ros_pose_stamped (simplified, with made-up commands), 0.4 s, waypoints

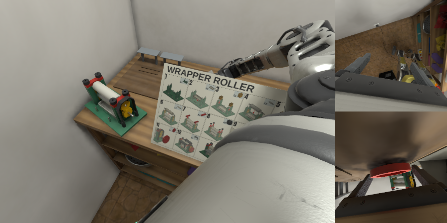R 407 -469 855, 44 69 -58, -84 54 0, 110. L 263 308 1148, 0 0 -100, 0 -100 0, 110. Base. Head -40 51. Camera 98 -49 1344, 48 -40 -78, -64 -77 0
right_pose: {position: {x: 0.4068, y: -0.4685, z: 0.8551}, orientation: {x: -0.428, y: 0.778, z: 0.222, w: 0.403}}
right_gripper: {position: 0.1100}
left_pose: {position: {x: 0.2628, y: 0.3077, z: 1.1483}, orientation: {x: 1.000, y: 0.000, z: 0.000, w: 0.000}}
left_gripper: {position: 0.1100}
base: {forward: 0.0000, left: 0.0000, turn_left: 0.000}
head: {pan: -0.698, tilt: 0.889}

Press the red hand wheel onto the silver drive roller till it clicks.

right_pose: {position: {x: 0.4068, y: -0.4686, z: 0.8555}, orientation: {x: -0.428, y: 0.778, z: 0.222, w: 0.403}}
right_gripper: {position: 0.0755}
